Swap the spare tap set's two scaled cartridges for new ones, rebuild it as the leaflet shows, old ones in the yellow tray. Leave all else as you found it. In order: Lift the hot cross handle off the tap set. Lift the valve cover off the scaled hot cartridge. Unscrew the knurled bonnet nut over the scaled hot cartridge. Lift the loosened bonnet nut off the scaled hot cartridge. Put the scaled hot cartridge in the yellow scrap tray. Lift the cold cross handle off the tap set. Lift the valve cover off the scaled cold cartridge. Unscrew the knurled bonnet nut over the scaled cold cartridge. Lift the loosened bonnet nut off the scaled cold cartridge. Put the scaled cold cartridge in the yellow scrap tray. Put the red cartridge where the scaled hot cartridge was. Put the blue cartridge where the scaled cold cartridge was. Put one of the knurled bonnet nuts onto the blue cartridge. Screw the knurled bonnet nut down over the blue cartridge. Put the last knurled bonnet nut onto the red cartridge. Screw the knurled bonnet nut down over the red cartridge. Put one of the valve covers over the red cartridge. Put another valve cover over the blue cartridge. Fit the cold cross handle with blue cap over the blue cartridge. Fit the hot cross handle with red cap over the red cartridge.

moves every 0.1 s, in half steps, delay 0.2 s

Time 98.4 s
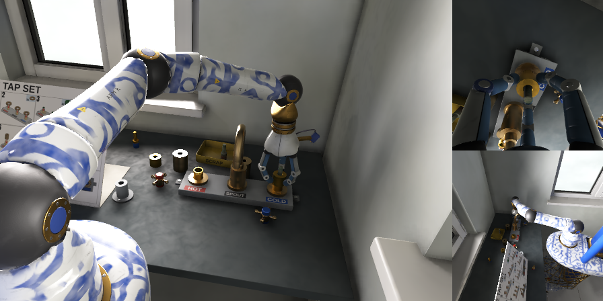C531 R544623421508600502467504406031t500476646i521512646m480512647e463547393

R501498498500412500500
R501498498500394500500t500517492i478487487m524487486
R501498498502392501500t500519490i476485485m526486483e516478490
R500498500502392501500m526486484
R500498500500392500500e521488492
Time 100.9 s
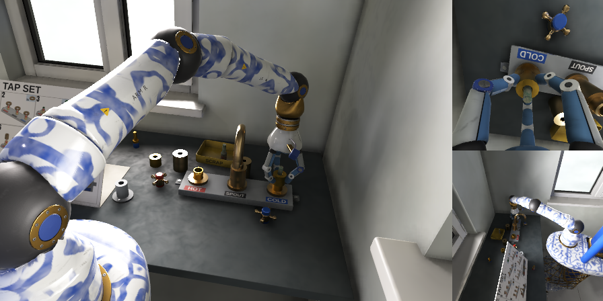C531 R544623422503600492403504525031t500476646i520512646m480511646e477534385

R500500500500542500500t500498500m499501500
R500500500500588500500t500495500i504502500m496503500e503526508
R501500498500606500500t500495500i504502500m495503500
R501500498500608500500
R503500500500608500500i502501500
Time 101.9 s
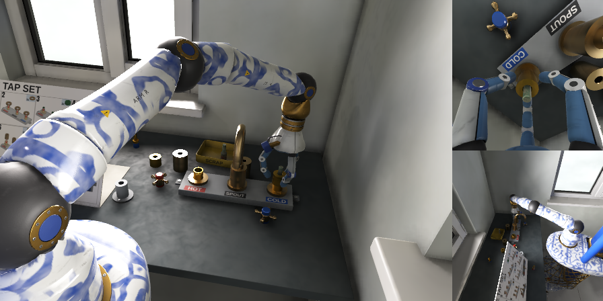C531 R544623421492600496509504599046t500469646i526515646m473515647e480540386

R500500500500608500500
R500500500500608500500
R500498497500608500500e479498508
R498498499500608500500
R498500499498608499500
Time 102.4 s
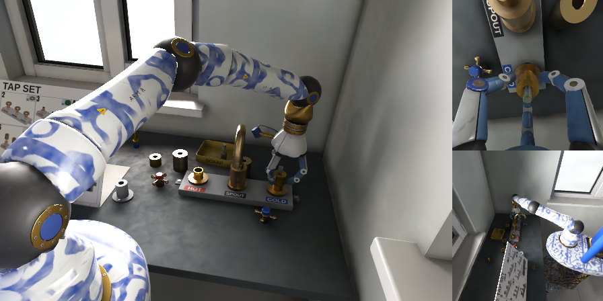C531 R544623421492600504585504552046t500469646i526515646m473515647e476540387

R498500499498608499500e472502510
R498500499500608497500
R499500502500608497500e470510513
R499498502500608500500
R498500499500610500500t500502500i498499500m503499500e474516512
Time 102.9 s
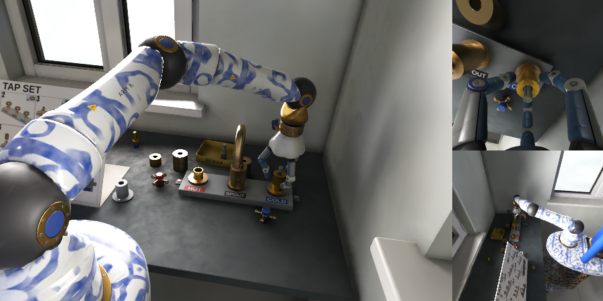C531 R544623421500600509588504454046t500469646i526515646m473515647e469541390

R498500499501608498500t500504500i496498500m505498500
R499500502498606499500
R499500502498610499500t500504500i496498500m505497500e486524509
R499500502501600498500t500504500i496497500m505497500
R499500502500562500500m505497500
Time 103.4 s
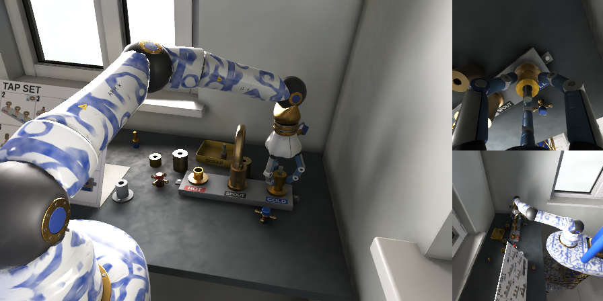C531 R544623421508600504494504400037t500473646i523514646m477513647e463545393

R500500500500514500500t500499501i499500500m501499500
R501500498500458500500t500507497i489495495m510493494e501494498
R501500498500414500500t500515494i480490490m520488489
R501500498500394500500t500520490i475485485m526486484e511482494
R501498498500390500500t500520490i476483485m527487484
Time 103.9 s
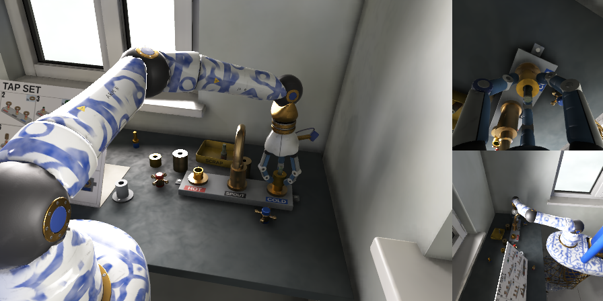C531 R544623421508600504490504401032t500476646i520513646m480510646e463545393

R503498500500392500500
R503498500502390501500t500519491e525486490
R502498501500392503500
R502498501499392502500
R502498501502392501500e526494488
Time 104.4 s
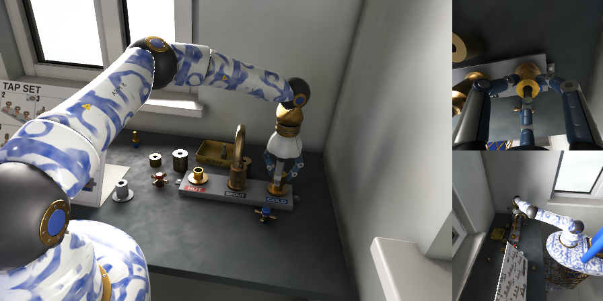C531 R544623421500600508586504450030t500477645i519513646m480510646e469541390

R502498501502390501500
R502498501502390501500
R500496500502392501500i477483486m527489485e524502491
R499496502500392500500
R499498502500390500500
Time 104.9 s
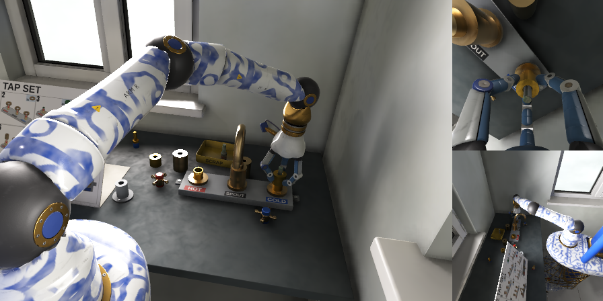C531 R544623421493600506592504539030t500477646i519513646m480510646e476540387

R499498502500390503500
R499496502499392502500e511504496
R499496502500392500500i477482485
R497496500500394500500
R497496500499392502500e497496500
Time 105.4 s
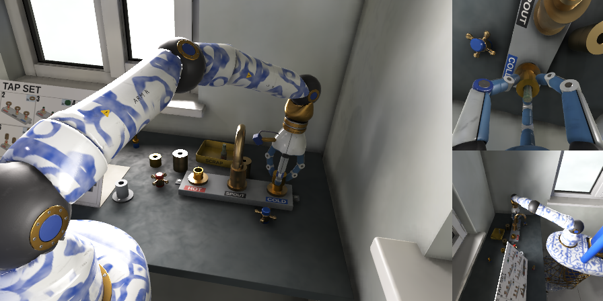C531 R544623422492600497513504599030t500477646i520512646m481511646e480540386

R497496500499392502500
R497496500500390500500
R497496497500392500500e489480501
R497498497500392500500
R498498499499400502500
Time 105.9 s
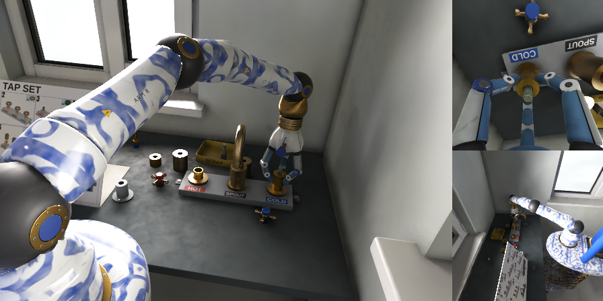C531 R544622422499600492421504561030t500477646i521511646m482511646e478537385

R500492497500438500500
R500486497500478500500
hold
R500496500i475485485m524487486
hold
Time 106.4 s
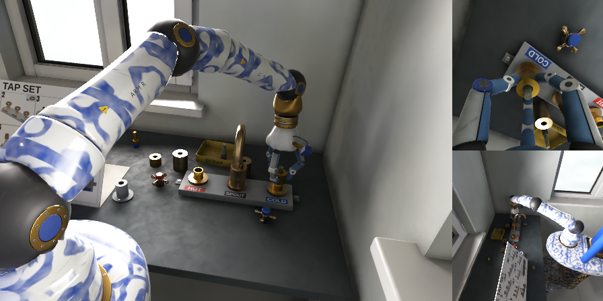C531 R544621421504600492400504507030t500477646i522511646m482512646e477532384

R500498500
hold
hold
R500482500e493496502
R500462500
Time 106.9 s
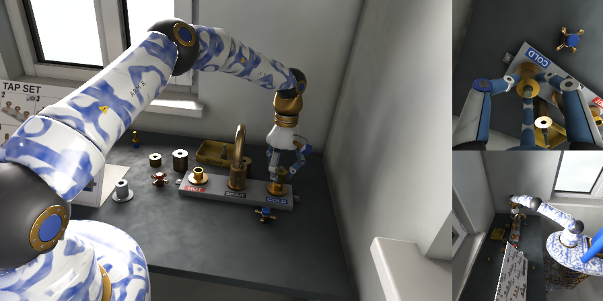C531 R544621421504600492400504507030t500477646i521511646m482511646e477532384

R500448500i474485485m523487486
R501442498500502500500
R514448496500514500500
R529462488500528500500
R545492470500532500500
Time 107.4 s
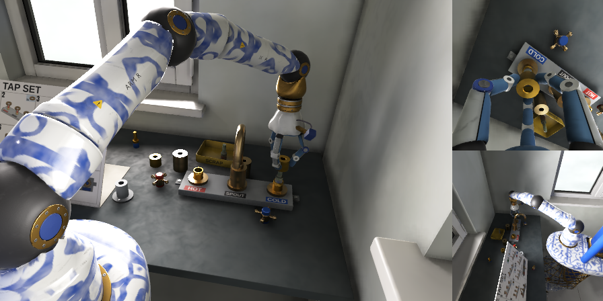C531 R546607421503600492401505515030t500477646i521511646m482511646e477527382

R552522453500532500500
R549548442500534500500e534528495
R538566435500534500500
R523576440500532500500
R512580447500532500500
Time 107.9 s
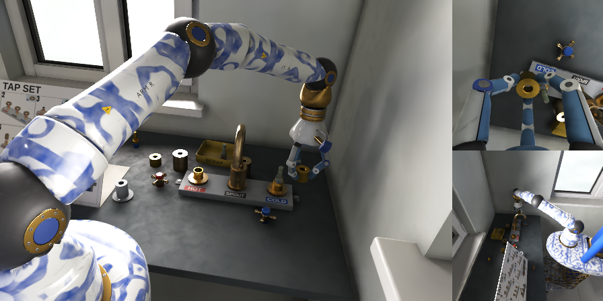C531 R557615408501600492409504542030t500477646i521511646m482511646e486533380

R502572462498532499500
R496560478498532499500t500515493i480488489m518490490
R498544490500532500500t500505498i493496497m506496497e505530507
R501530496500532500500t500499500i501500500m499500500
R500514500501520498500t500499500i501500500m499501500
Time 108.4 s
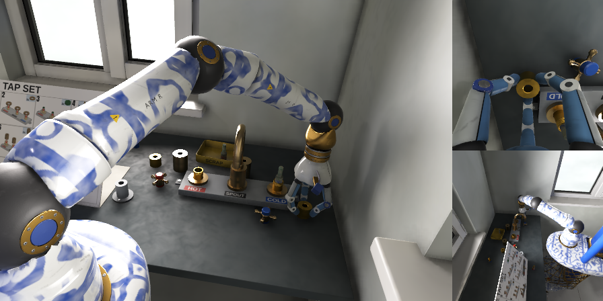C531 R558634399497600492429504570031t500476646i522512646m481511646e489540381

Rt500499500i501501500m499501500
R500500500500500500500t500498500i501501500m499501500
Rt500495500i504503500m494503500
R500500500t500494500i504503500m494503500
Rt500496500i503502500
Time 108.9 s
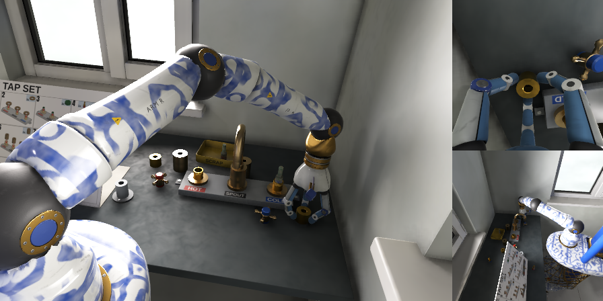C531 R559636399497600492433504574037t500473646i524513646m478513646e489541381

R500496500
R500482500
R499464502500502500500
R496444505501512498500
R491430513504524498500t500501500i498499500m502499500
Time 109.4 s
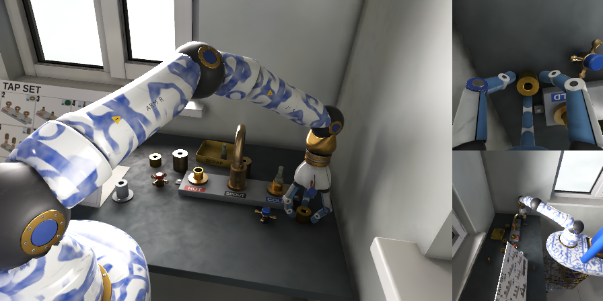C531 R558632399497600492434504575046t500469646i527515647m474515646e488539381

R478422534504530498500t500504500i496498500m504498500e472466505
R465426552503532500500i496498500
R455442567503532500500i496498500m504498500
R454462571503530497500t500503500
R460488564503530497500t500501500i497498499m502499499
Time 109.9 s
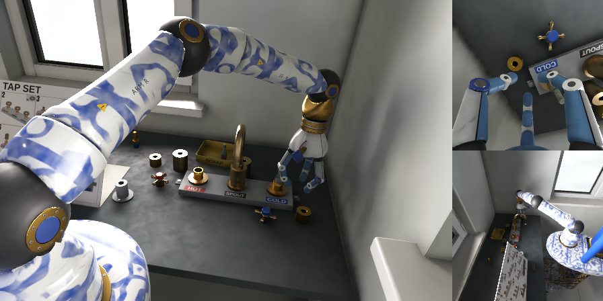C531 R551613410497600496456502590038t500472646i523513647m477513646e480530382

R468514549504532498500t500506498i492495497m507496497
R482536527504532498500t500500501i499500500m499500500
R491548511503528497500t500502500i496498499m504498499e487524515
R499546502503518497500t500499502i501501502m498501502e491524513
R500534500t500504500i498499501m501499501
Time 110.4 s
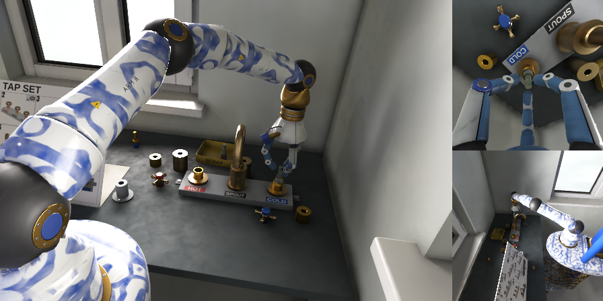C531 R544618421499600499484501599030t500475646i519511645m481511645e474534386

R501518498i498499501m501499501
Rt500505500i496498500m503498501
R500500500t500504500i496498500m503498500
Rt500504500i496497500m504498500
Rt500505500i496497500m504497500
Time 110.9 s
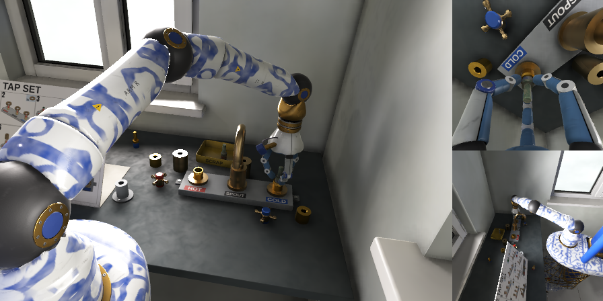C531 R544622421500600500487500599022t500481646i515509646m483510647e474536387

Ri500499500m504498500
Rt500501499i497498498m502499498
Rt500506497i490494495m509495495
Rt500509495i487492492m511493493
Ri488493494
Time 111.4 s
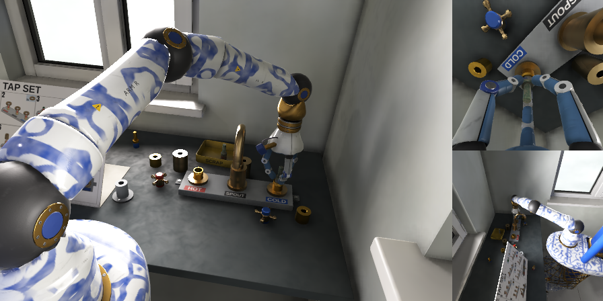C531 R544622421500600500487500599016t500483646i513507646m486508646e474536387

R500498500i489494494m510494495
R500484500
R500468500
R499456502501502498500
R496446507503504497500
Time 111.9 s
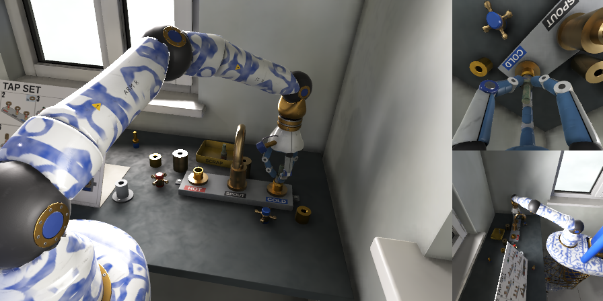C531 R544619421500600500487500599015t500484646i512508646m486508646e474534386

R490430520503506497500i489493494m512494494
R484422534501506496500t500510495i487492493m513493493
R474424551502504494500t500511495i486491492m515492492e477486501
R464432562504504495500t500512494i485491491m515491491e478494504
R455446570503506497500
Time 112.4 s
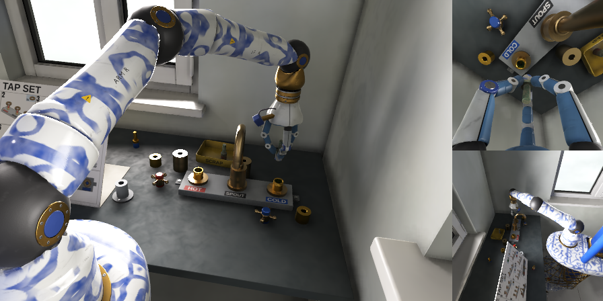C531 R539599431505600503491497600015t500484646i512507646m486508646e469527385

R450458573503506497500
R443474575504506495500
R437484575504506495500
R433498574504504495500
R432512571504504495500
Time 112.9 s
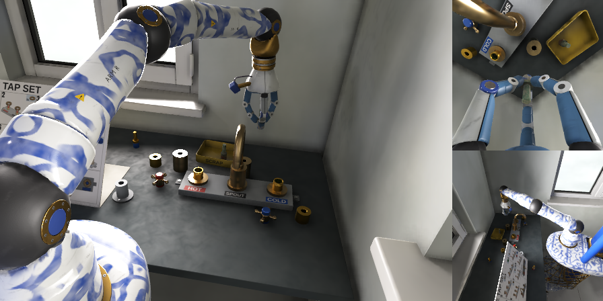C531 R526590449508600505497495600015t500484646i512507646m486508646e464529388

R432528568504506495500t500510495i488492493m512493493
R433540561503506497500t500508496i489493494m511494494
R437554551503504497500i490493495m510494495e470544519
R445564542504504495500
R458566530504506495500t500509496i489493494
